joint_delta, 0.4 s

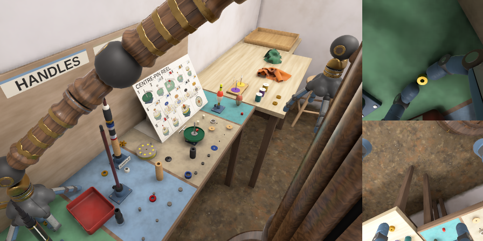R joints 37 27 -88 104 28 -104 -32, 505 7 185, 0 0 -100, 0 100 0, 195, tips 0 -110 179, 109 0 179, 0 109 179, -109 0 179. L joints 91 53 100 36 -72 -56 125, -174 856 0, 0 0 -100, 16 99 0, 24, tips 0 22 162, 143 0 160, 0 -22 163, -146 0 157. Torso joints 566. Base. Camera -391 301 764, 74 24 -63, 31 -95 0

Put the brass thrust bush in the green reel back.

R499500500500500500500500 L500499500498501502500493t500496500i503500498m500505500r500500500 B500500500
